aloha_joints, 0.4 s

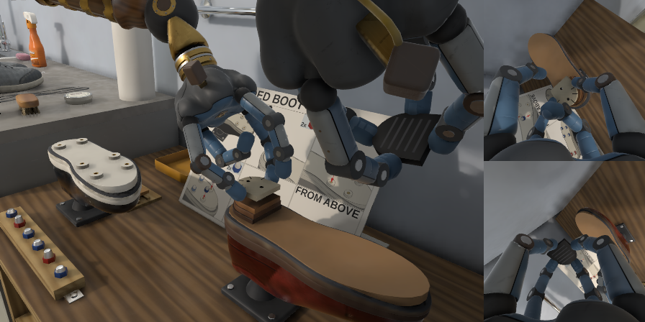R joints -54 50 99 135 158 87 24, 612 -429 332, 60 -23 -77, 15 97 -17, 45, tips 0 -32 178, 30 0 178, 0 33 179, -32 0 179. L joints 14 65 -97 75 -85 45 -134, 675 -225 195, -6 -64 -77, -100 9 0, 47, tips 0 33 179, 60 0 179, 0 -33 179, 26 0 114. Torso joints 494. Camera 284 -515 434, 72 58 -39, 63 -77 2
[0.250, 1.136, -1.690, 1.308, -1.490, 0.789, -2.346, 0.24, 0.000, 0.033, 0.179, 0.060, 0.000, 0.179, 0.000, -0.033, 0.179, 0.026, 0.000, 0.114, -0.943, 0.879, 1.719, 2.350, 2.749, 1.514, 0.419, 0.23, 0.000, -0.032, 0.178, 0.030, 0.000, 0.178, 0.000, 0.033, 0.179, -0.032, 0.000, 0.179, 0.494]

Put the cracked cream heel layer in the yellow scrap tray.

[0.257, 1.154, -1.688, 1.333, -1.491, 0.798, -2.324, 0.16, 0.000, 0.025, 0.175, 0.060, 0.000, 0.179, 0.000, -0.020, 0.174, 0.026, 0.000, 0.114, -0.943, 0.879, 1.719, 2.349, 2.749, 1.514, 0.419, 0.15, 0.000, -0.003, 0.162, -0.005, -0.003, 0.157, -0.007, -0.009, 0.152, 0.010, 0.005, 0.152, 0.494]
